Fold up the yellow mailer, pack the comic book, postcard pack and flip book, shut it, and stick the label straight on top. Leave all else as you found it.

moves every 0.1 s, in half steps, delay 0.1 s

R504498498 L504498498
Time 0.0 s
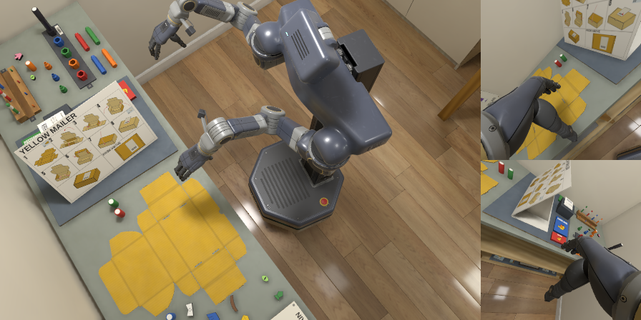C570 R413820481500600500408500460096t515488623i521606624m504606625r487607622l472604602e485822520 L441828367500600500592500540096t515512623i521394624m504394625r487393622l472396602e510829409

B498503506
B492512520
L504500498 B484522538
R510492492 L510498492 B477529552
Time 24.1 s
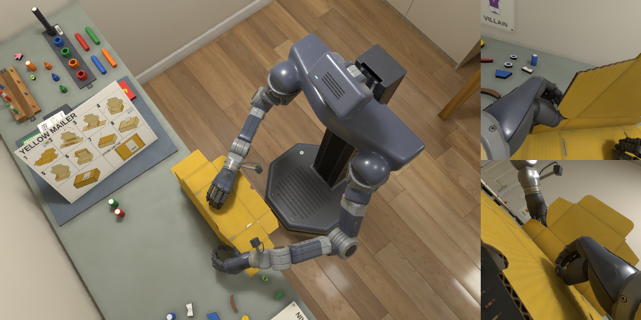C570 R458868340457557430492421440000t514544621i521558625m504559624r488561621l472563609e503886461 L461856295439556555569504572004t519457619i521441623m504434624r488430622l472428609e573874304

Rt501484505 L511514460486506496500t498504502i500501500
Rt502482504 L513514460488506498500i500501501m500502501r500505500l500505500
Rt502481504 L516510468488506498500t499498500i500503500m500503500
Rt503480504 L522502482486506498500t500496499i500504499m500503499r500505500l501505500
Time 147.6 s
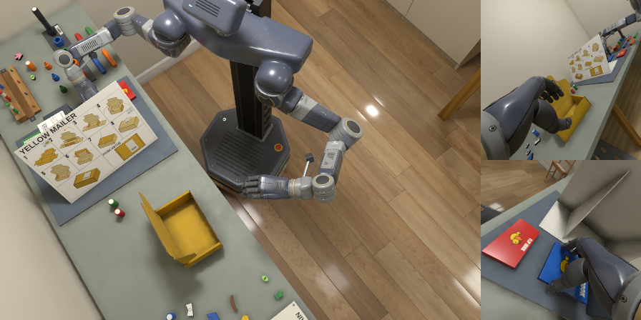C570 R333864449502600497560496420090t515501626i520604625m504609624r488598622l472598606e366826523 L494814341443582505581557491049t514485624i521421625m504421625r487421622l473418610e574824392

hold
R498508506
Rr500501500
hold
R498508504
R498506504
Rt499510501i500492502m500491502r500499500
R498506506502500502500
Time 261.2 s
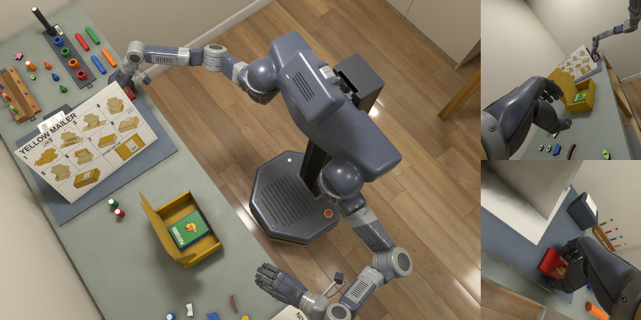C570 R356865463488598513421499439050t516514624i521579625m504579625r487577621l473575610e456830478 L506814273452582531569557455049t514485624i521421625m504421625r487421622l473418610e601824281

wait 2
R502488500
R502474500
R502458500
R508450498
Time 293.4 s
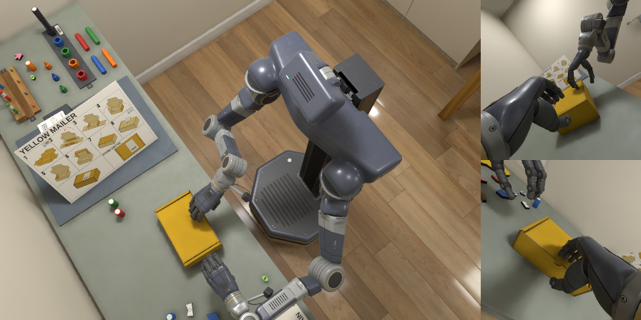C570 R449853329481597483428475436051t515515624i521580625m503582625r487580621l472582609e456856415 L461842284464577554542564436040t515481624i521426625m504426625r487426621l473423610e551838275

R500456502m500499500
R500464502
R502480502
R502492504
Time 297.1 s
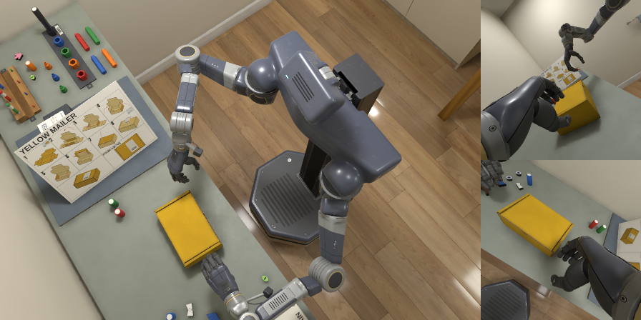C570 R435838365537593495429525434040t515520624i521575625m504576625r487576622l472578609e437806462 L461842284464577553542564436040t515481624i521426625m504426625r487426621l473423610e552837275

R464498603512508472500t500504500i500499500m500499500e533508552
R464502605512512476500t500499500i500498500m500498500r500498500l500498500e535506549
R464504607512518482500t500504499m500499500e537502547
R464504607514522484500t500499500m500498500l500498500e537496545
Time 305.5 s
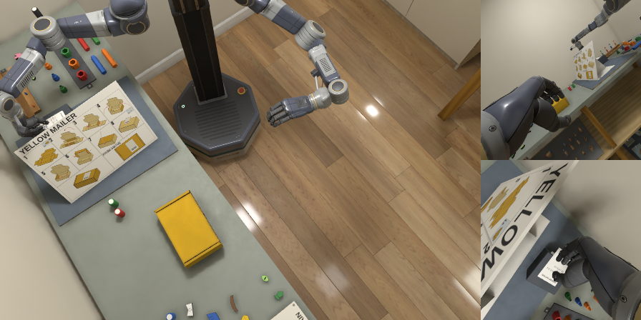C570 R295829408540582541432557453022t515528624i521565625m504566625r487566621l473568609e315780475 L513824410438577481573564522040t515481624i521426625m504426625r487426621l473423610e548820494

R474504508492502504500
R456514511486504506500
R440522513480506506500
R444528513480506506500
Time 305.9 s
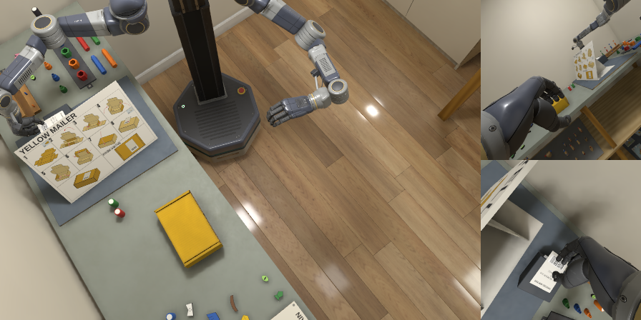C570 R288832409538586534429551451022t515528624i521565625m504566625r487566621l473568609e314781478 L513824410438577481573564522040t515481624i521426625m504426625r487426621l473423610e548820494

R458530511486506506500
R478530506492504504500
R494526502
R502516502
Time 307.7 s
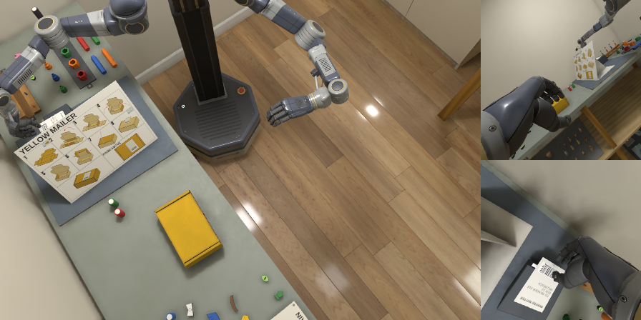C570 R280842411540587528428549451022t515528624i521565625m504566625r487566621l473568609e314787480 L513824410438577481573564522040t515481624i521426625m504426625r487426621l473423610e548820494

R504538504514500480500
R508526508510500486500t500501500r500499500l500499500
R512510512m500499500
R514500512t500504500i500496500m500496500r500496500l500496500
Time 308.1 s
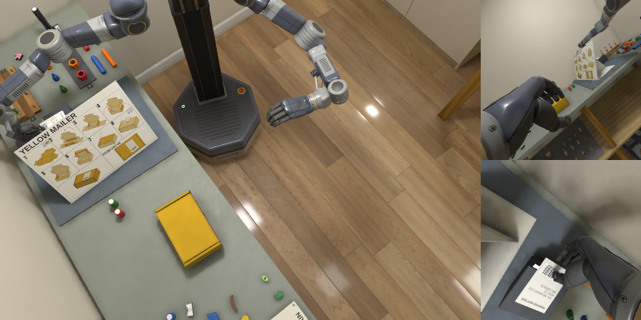C570 R281849411553577536436564456022t515528624i521565625m504566625r487566621l473568609e317790468 L513824410439577481573564522040t515481624i521426625m504426625r487426621l473423610e548820494

R510496510500500500500i500499500m500499500r500496500l500496500
R504496506t501508498i500496499m500498499r500495500l500494500
R502494502t500504500i500495500m500495500r500495500l500495500
R504494502t500503500i500496500m500496500r500495500l500495500
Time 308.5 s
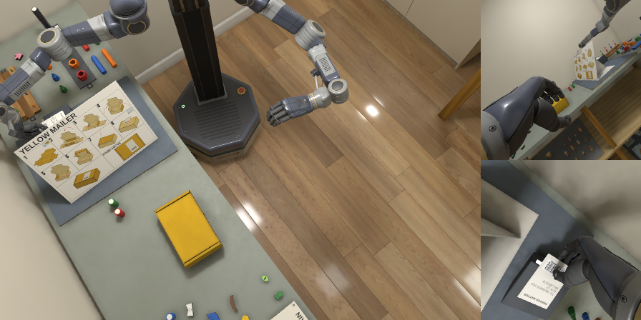C570 R283850413553577536437564457015t515533624i521563625m504564625r487562621l473564609e316791471 L513824410439577481573564522040t515481624i521426625m504426625r487426621l473423610e548820494

R504494504i500497501m500496501r500495500l500494500
R502494504t500503500i500495500m500495500r500495500l500494500
Rm500495500r500495500l500499500
Rt500504501i500494500m500494500r500495500
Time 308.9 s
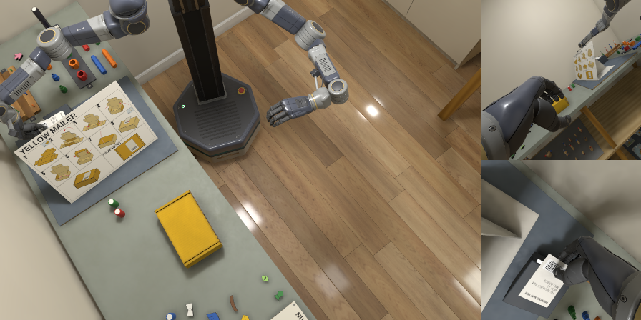C570 R284849413553577536437564457007t515536624i521558626m504558626r487556622l473557610e316790471 L513824410439577481573564522040t515481624i521426625m504426625r487426621l473423610e548820494

R502498502t500499500i500494500m500495500
R504496504t500502499i500498499m500500499r500497500l500499500
R510486508t501510496i499494497m500499498
R516472512t501517494i499493496m500498498
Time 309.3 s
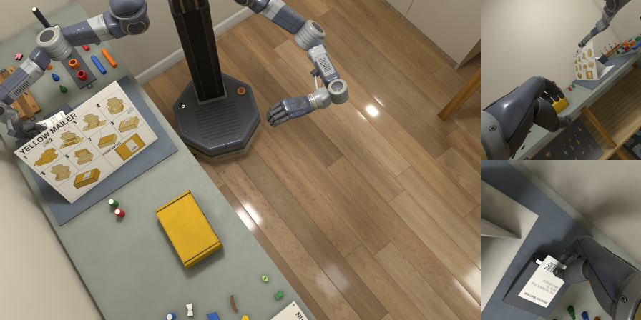C570 R283848413553577536437564457002t515536625i521554627m504553625r487551622l473558610e316790471 L513824410439577481573564522040t515481624i521426625m504426625r487426621l473423610e548820494

R518458516t501516494l500499499
R518450516i500493497m500497499l500499499e492476524
R520444518m500496498r500499500e492474524
R522442518t501511496e494472526
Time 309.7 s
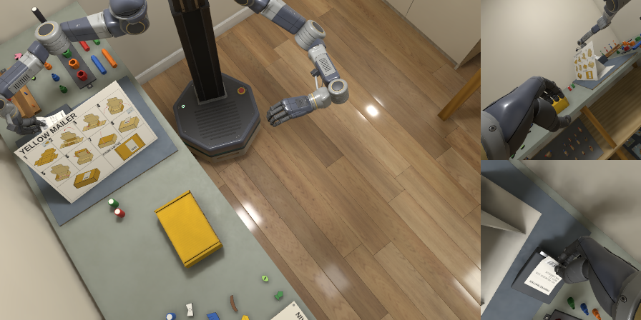C570 R287840415553577536437564457000t515542623i521553625m504553625r487550622l473556609e314787477 L513824410438577481573564522040t515481624i521426625m504426625r487426621l473423610e548820494

R524440518l500501500
R522444518
R518454514
R514466510
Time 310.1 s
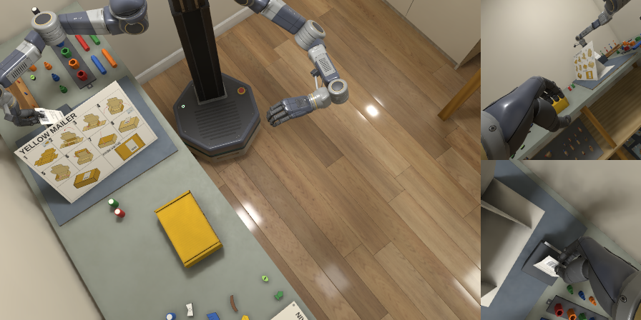C570 R291828419553577536436564457000t516542623i521552625m504553624r487549622l473556609e313781482 L513824410438577481573564522040t515481624i521426625m504426625r487426621l473423610e548820494

R508482508
hold
R500498502
hold
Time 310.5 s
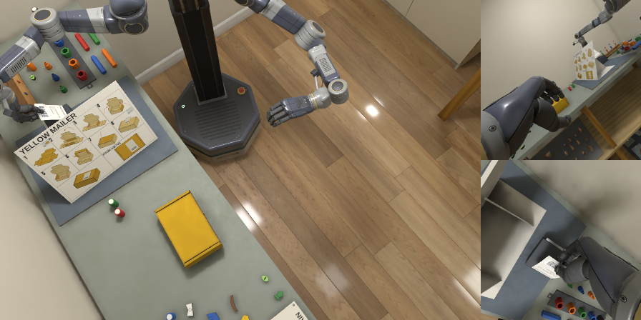C570 R293824420553577536437564457000t516542623i521552625m504553624r487549622l473556609e313780484 L513824410438577481573564522040t515481624i521426625m504426625r487426621l473423610e548820494

hold
Rm501495498l500501500e500516494
Re502536488 Le500498498
Re504546484
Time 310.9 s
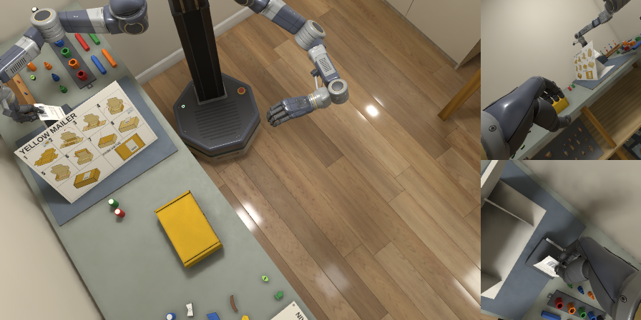C570 R293824420553577536437564457000t516542623i521552625m504553624r487549622l473556609e313781483 L513824410439577481573564522040t515481624i521426625m504426625r487426621l473423610e548820494

Re506546480
Re508544478
R502498502e510540480
Re510534476
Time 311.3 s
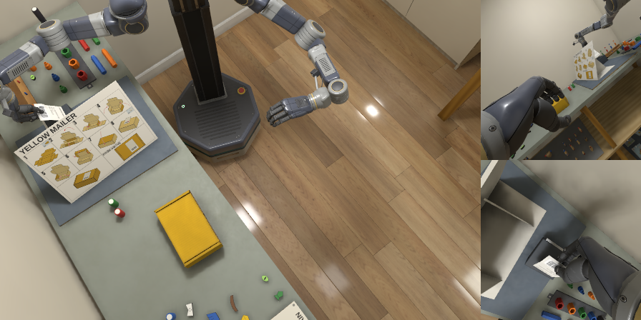C570 R293824420553577536437564457000t516542623i521552625m504553624r487549622l473557609e314791480 L513824410439577481573564522040t515481624i521426625m504426625r487426621l473423610e548820494

R498488500498498502500
R494476498496496504500
R490450490490492506500
R486428482482488508500
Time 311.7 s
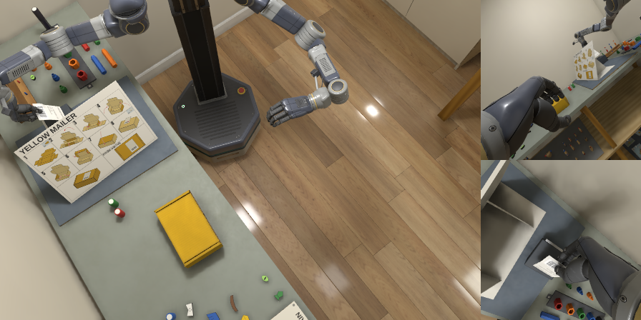C570 R292822419552578536436563455000t516542623i521552625m504553624r487549622l473557609e315794477 L513824410439577481573564522040t515481624i521426625m504426625r487426621l473423610e548820494

R486408476478482512500
R490396472476478512500
R498394472474476512500
R506396474474476514500m500494497l500501500
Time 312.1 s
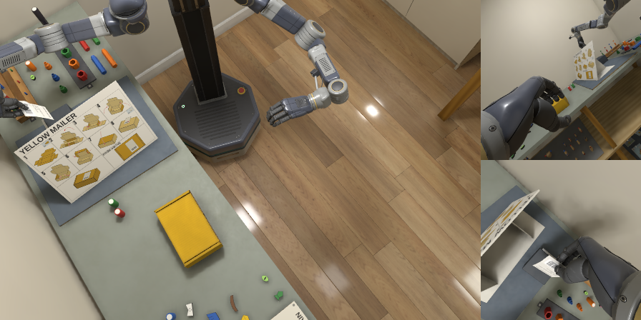C570 R289803413541586529439550439000t516542623i521552625m504553624r487549622l473557609e315784474 L513824410439577481573564522040t515481624i521426625m504426625r487426621l473423610e548820494

R514398476474474514500
R518400478474474512500
R518410476476474512500e508456492
R520420474480472512500e510454488
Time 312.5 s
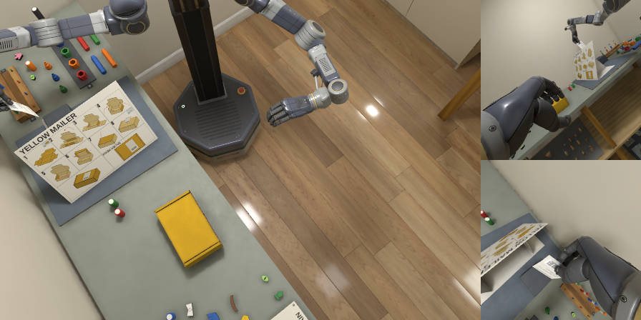C570 R290782407527595518448530420000t516542623i521552625m504552624r487549622l473558609e316774472 L513824410438577481573564522040t515481624i521426625m504426625r487426621l473423610e548820494

R526440470484468510500e514472472
R531462466490466510500e517492460
R546482469494466510500e511502466
R564488473496464508500e510510478
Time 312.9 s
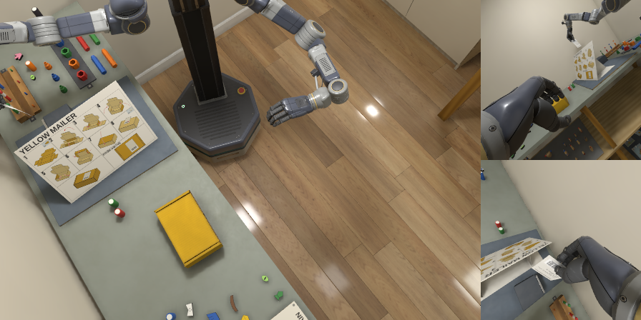C570 R295769399515598512467516407000t516542623i521552625m504552624r487549622l473558609e319768467 L513824410438577481573564522040t515481624i521426625m504426625r487426621l473423610e548820494

R578492481496464508500e506514482
R590494483496464508500e502506492
R594498485498464506500e500494504
R596502483498462506500e502490500
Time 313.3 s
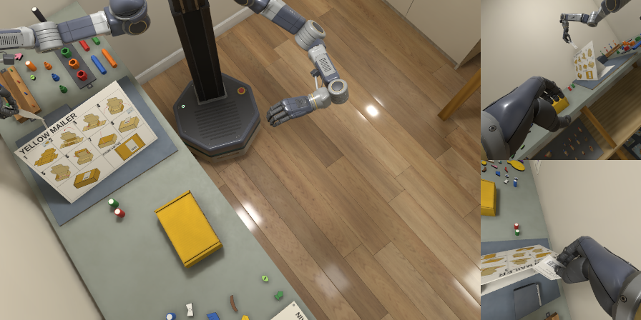C570 R310767393505599512493512401000t516542623i521552625m504552624r487549622l473558609e319770463 L513824410439577481573564522040t515481624i521426625m504426625r487426621l473423610e548820494

R592510483500466506500e504492494
R584518485504470506500e508500482
R564518491504478504500e506500486
R540514495502486502500e504500492
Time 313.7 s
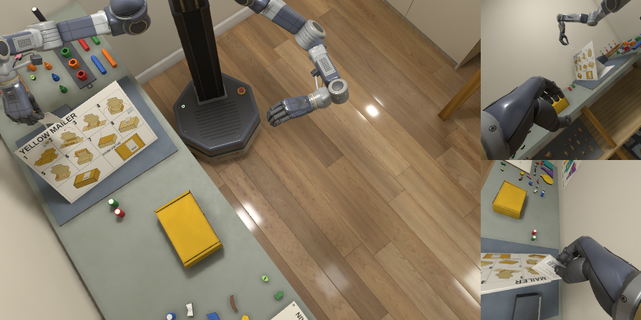C570 R330769389496599513518513403000t516542623i521552625m504552624r487549622l473558609e320768462 L513824410438577481573564522040t515481624i521426625m504426625r487426621l473423610e548820494

R518506502500492500500t500511496m501494496l500501500e502500496
R506500504
hold
hold
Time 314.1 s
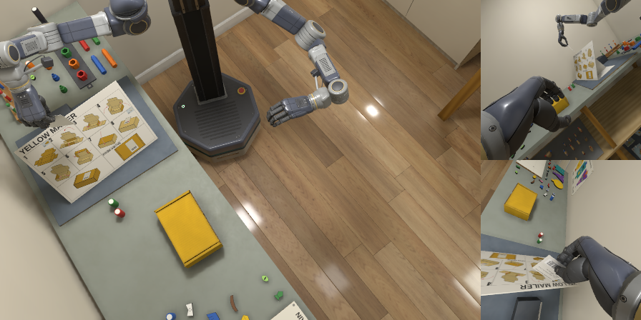C570 R335771388494599514525515404000t516541623i521552625m504551623r487549622l473558609e321768462 L513824410438577481573564522040t515481624i521426625m504426625r487426621l473423610e548820494

hold
hold
B501501501
B507502504
B516505510
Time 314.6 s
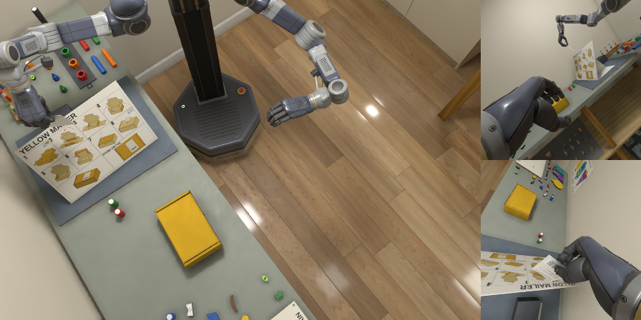C570 R335771388495599514525514404000t516541623i521552625m504551623r487549622l472559609e321768461 L513824410439577481573564522040t515481624i521426625m504426625r487426621l473423610e549820494

B526508516
B534511521
B541513525
B546515529
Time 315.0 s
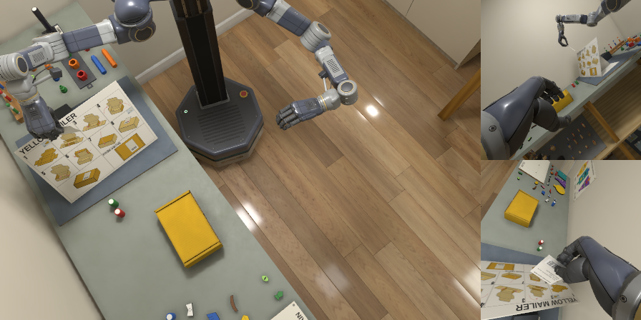C570 R347771375494599513529514405000t516541623i521552625m504551623r487549622l472559609e330768447 L524824405440577479572564525040t515481624i521426625m504426625r487426621l473423610e556820490

B550516531
B552517533
B553517533
B551517532
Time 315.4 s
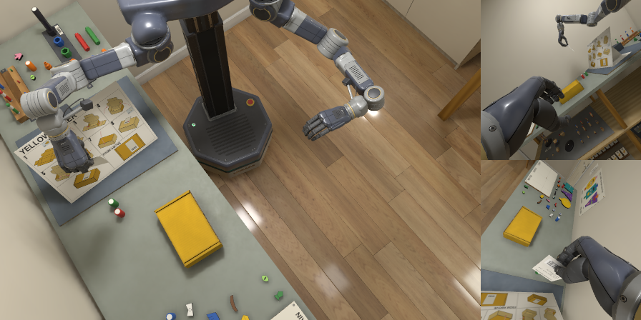C570 R374771349493599513538514409000t516541623i521552625m504551623r487549622l472559609e350768419 L548824395442577473570564532040t515481624i521426625m504426625r487426621l473423610e571820483

B548516530
B544515528
B538512524
B531510520
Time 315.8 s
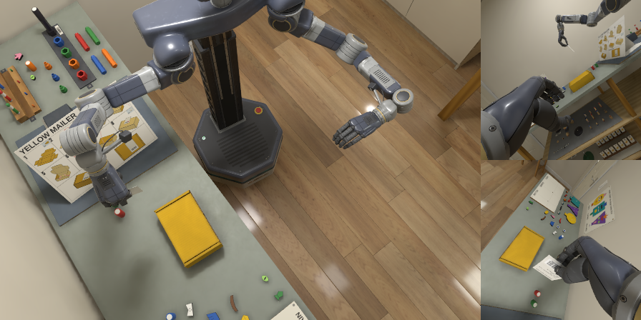C570 R404771325492599512546515412000t516541623i521552625m504551623r487549622l472559609e373768394 L572825388444577468566564538040t515481624i521426625m504426625r487426621l473423610e587820478

B522507514
B513504508
hold
hold
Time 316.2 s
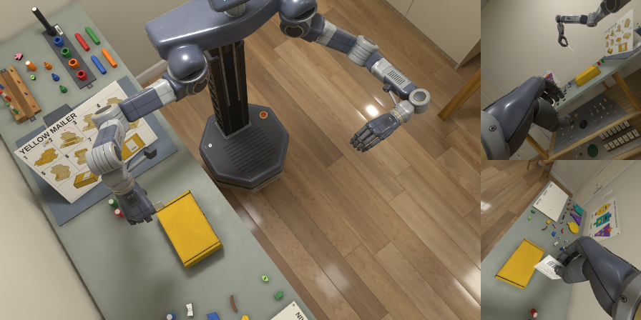C570 R420771315491599512550515415000t516541623i521552625m504551623r487549622l472559609e385768382 L585825385446576465564564541040t515481624i521426625m504426625r487426621l473423610e595820476

hold
hold
hold
hold
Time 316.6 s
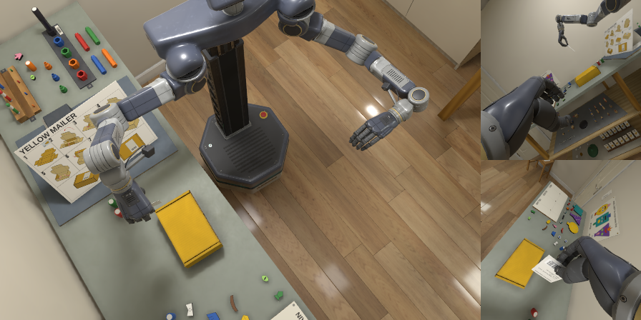C570 R418771316491599511550514415000t516541623i521552625m504551623r487549622l472559609e385768382 L584824386446577465565564541040t515481624i521426625m504426625r487426621l473423610e595820476

hold
hold
hold
hold
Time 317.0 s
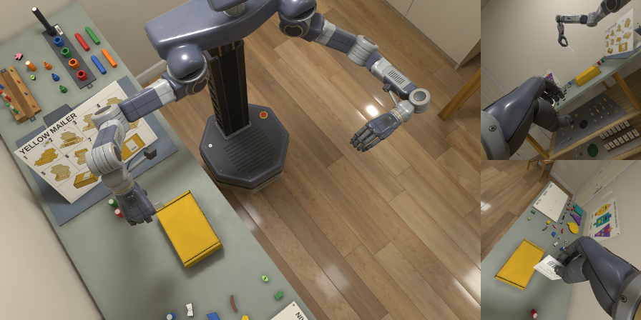C570 R419771315491599512550515415000t516541623i521552625m504551623r487549622l472559609e385768382 L584824385446577465564564541040t515481624i521426625m504426625r487426621l473423610e595820476

R504506504500494506500
R508514504500486512500
R512524506500478516500e502498498
R512532508500474520500e498496504
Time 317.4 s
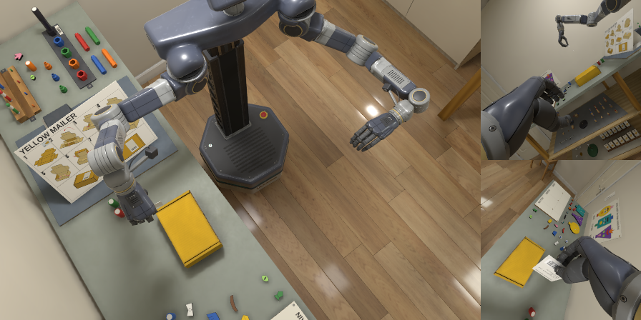C570 R419773316486598511553517417000t516541623i521552625m504551623r487549622l472559609e385769382 L584824385446577465564564541040t515481624i521426625m504426625r487426621l473423610e595820476

R512534510500472522500e498494504
R514534510502470522500
R514536508502468520500
R512540508502468520500e502502498
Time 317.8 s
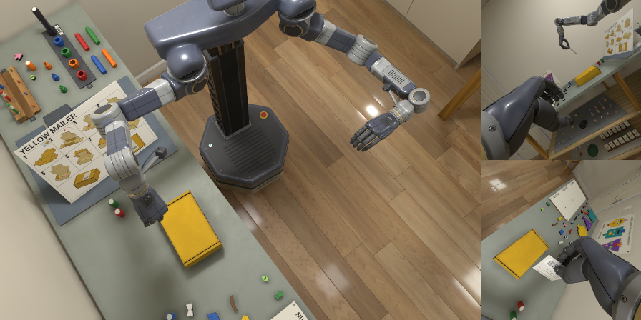C570 R421780317469595508566527430000t516541623i521552625m504551623r487549622l472559609e385768382 L584824385446577465565564541040t515481624i521426625m504426625r487426621l473423610e595820476

R512540510502468518500e498492504
R512540512504468516500e500498500
R512542512504466516500
R510544510506466514500
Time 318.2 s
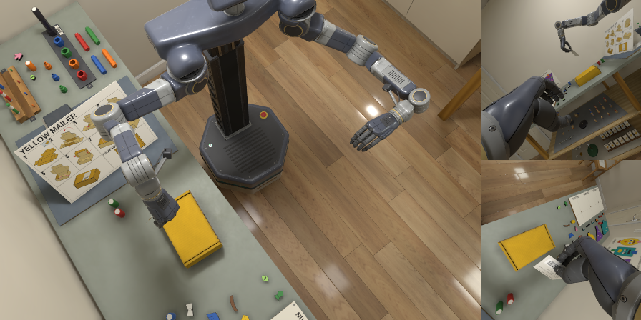C570 R424789318455589500577539449000t516541623i521552625m504551623r487549622l472559609e385768382 L584824385446577465564564541040t515481624i521426625m504426625r487426621l473423610e595820476

R510542510506466514500
R510544510506466514500
R510544510506466512500
R510546512508466512500e504514494
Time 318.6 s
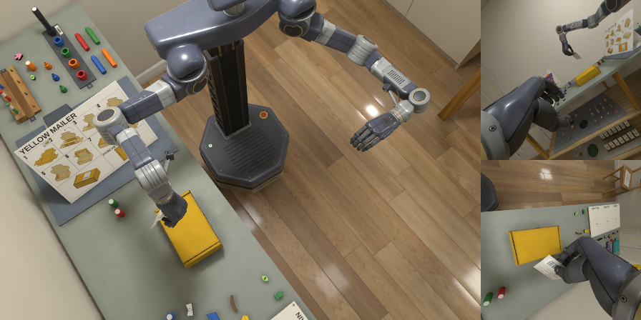C570 R426799319446584491582550472000t516541623i521552625m504551623r487549622l472559609e385772381 L584824385446577465564564541040t515481624i521426625m504426625r487426621l473423610e595820476

R510546512508466512500
R510546512508466510500
R510546512508466510500
R510546512508466510500
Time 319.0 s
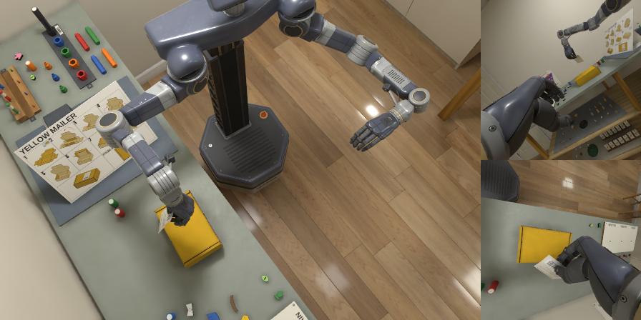C570 R428809321443580482581558497000t516541623i521552625m504551623r487549622l472559609e386776379 L584824385446577465564564541040t515481624i521426625m504426625r487426621l473423610e595820476

R510546512510466510500
R508546510510466510500
R508546510510466510500e510512490
R508544512508468510500e508508490
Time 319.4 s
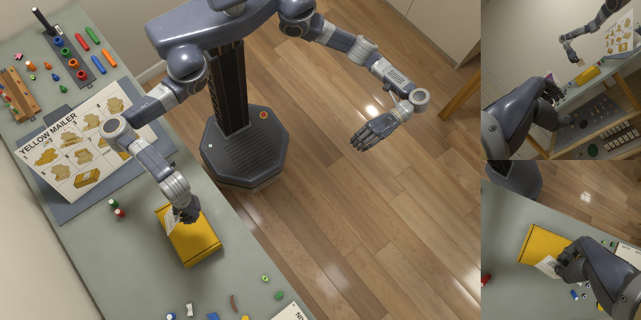C570 R430819322442577472574563522000t516541623i521552625m504551623r487549622l472559609e387781378 L584824385446577465564564541040t515481624i521426625m504426625r487426621l473423610e595820476

R506534510506474508500
R504522506506482504500
R502510504
R500502504500498500500
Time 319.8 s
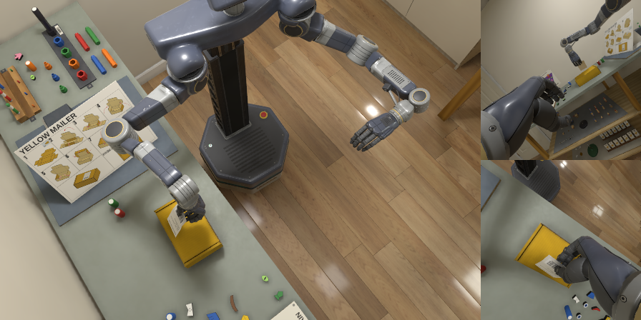C570 R432827323444575465564566539000t516541623i521552625m504551623r487549622l472559609e389783376 L584824385446577465564564541040t515481624i521426625m504426625r487426621l473423610e595820476

hold
R498498502500500500500
hold
Rt501510497i499494498
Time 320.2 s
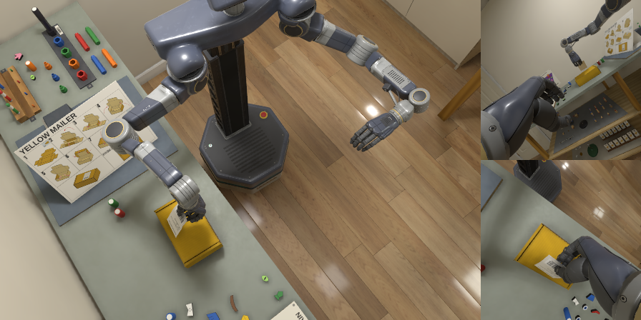C570 R432828324444575465564566540000t516541623i521552625m504551623r487549622l472559609e388783376 L584824385446577465564564541040t515481624i521426625m504426625r487426621l473423610e595820476

R496500496506496504500
R494502492512492508500e518480484 Le500498500
R494510492510492506500t500511496i500492497m500494497e514476488
R496518496506496504500e512486490
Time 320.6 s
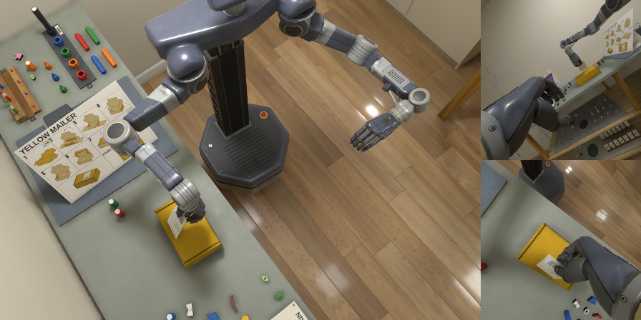C570 R431828322443575467561565545000t516542624i521553625m504551623r487549622l472559609e390781375 L584824385446577465564564541040t515481624i521426625m504426625r487426621l473423610e595820476

R500524502502498502500e506504494
R506526506e504510496 Le500502496
R514532512
R520536516
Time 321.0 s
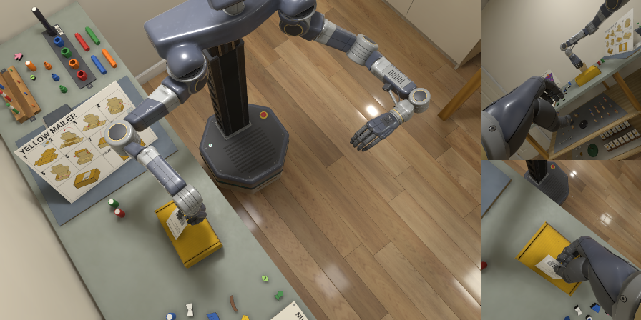C570 R431833322443575468559565548000t516541624i522553625m504551623r487549622l472559609e391781374 L584824385446577465564564541040t515481624i521426625m504426625r487426621l473423610e595819476

R520538516
R518542514
R514540512
R514538512
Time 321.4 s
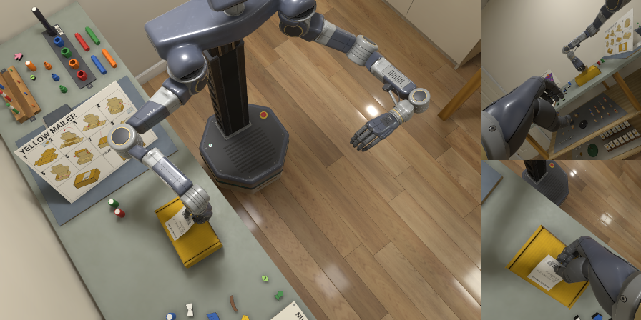C570 R435842325443575468558565548000t516541624i522553625m504551623r487549622l472559609e392786373 L584824385446577465565564541040t515481624i521426625m504426625r487426621l473423610e595820476

R512530510
R510520508502500498500t500508497i499494498m501495497r500499500
R504508504506500490500t500503499i500498499m500498499r500499500e496506504
R496498500510500480500t500499500i500501500m500501500r500501500l500501500e488504510
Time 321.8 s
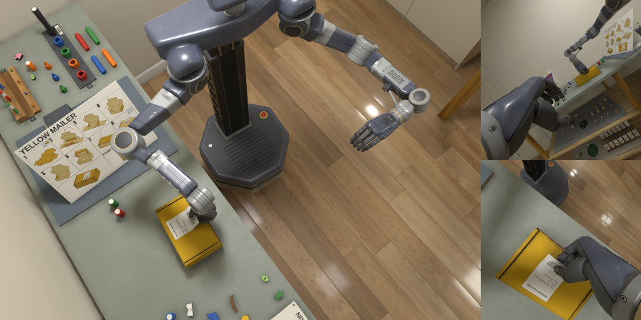C570 R438849326443576468559565548000t516541624i522553625m504551623r487549622l472559609e393790373 L584824385446577465564564541040t515481624i521426625m504426625r487426621l473423610e595820476

R490494496514502472500t500498500i500503500m499502500r500503500l500502500
R488496496518504468500t500500499i500501500m500500499r500501500l500501500
R488496496517504466500t500499500i500502500m500501500r500502500l500502500
R490498496517504466500t500496500i501505500m500504500r500504500l500504500
